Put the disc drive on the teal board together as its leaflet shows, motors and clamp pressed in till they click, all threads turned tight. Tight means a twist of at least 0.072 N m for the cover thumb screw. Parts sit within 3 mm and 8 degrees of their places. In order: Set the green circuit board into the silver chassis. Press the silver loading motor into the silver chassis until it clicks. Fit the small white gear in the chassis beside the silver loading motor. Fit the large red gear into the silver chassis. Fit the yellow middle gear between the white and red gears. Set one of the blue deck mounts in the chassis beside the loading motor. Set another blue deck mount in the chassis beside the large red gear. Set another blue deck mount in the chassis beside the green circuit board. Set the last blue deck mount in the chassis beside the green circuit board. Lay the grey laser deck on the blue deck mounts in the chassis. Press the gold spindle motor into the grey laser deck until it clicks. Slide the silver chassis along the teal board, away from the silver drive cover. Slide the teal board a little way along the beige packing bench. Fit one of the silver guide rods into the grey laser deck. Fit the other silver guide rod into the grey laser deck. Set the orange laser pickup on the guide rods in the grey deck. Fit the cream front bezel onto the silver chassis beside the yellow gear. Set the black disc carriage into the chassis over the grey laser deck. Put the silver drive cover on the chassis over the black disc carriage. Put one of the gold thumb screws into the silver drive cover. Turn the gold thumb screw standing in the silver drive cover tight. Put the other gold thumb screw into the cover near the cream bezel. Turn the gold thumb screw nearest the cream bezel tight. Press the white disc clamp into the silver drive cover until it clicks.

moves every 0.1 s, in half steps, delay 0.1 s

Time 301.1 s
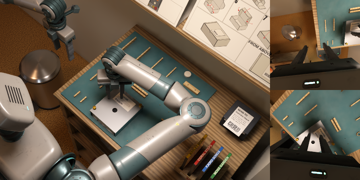C559 R493811429500600500600500502040e555749370 L435787463500600500574500433072e361740499

R620514558502526499500
R623516558502526499500e513510478
R620516558502524499500e507508489
R621514560502524499500e500504500
R620514558502524499500
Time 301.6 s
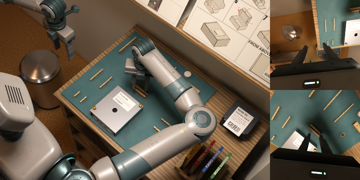C559 R519815441500600500599500483040e557751366 L435787463500600500574500433072e361740499

R621514560502526499500
R620514561502526499500
R620514561502526499500
R619514559503524497500
R617514558503522497500e466502553
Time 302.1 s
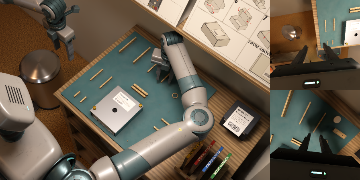C559 R546818454499600499594501465040e554753371 L435787463500600500574500433072e361740499

R612514557502520496500
R598516551
R579520541
R550518525
hold
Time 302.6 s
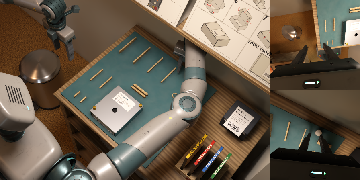C559 R568822465499600499589500455040e545755384 L435787463500600500574500433072e361740499

hold
R499498498502500499500
hold
hold
R498498494
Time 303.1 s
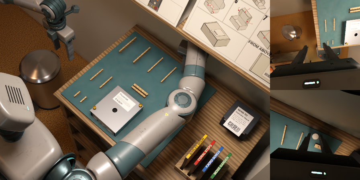C559 R569823466500600500589500455040e544755384 L435787463500600500574500433072e361740499

R498498488503502500500
R500500487
R501504492
R500506494
R499508498
